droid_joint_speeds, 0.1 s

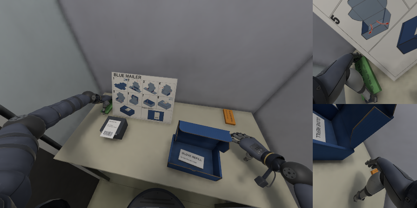R joints -38 38 28 121 64 -42 -41, 385 -402 67, 34 -10 -93, 83 49 25, 96, tips 15 -12 123, 21 106 124, 4 106 125, -13 106 122, -28 104 102. L joints 64 44 -86 51 87 -30 -12, 683 391 9, 3 8 -100, -96 28 0, 96, tips 16 21 118, 21 -116 118, 4 -115 121, -13 -114 117, -28 -107 101. Torso joints 716. Base. Camera 129 4 648, 69 4 -73, 5 -100 0

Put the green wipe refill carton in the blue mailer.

[0.00, 0.00, 0.00, 0.00, 0.00, 0.00, 0.00, 0.00, 0.000, 0.000, 0.000, 0.000, 0.000, 0.000, 0.000, 0.000, 0.000, 0.000, 0.000, 0.000, 0.000, 0.000, 0.000, 0.04, 0.04, -0.01, 0.08, -0.05, -0.03, 0.07, 0.00, 0.000, 0.000, 0.000, 0.000, 0.000, 0.000, 0.000, 0.000, 0.000, 0.000, 0.000, 0.000, 0.000, 0.000, 0.000, 0.001, 0.000, 0.000, 0.00]
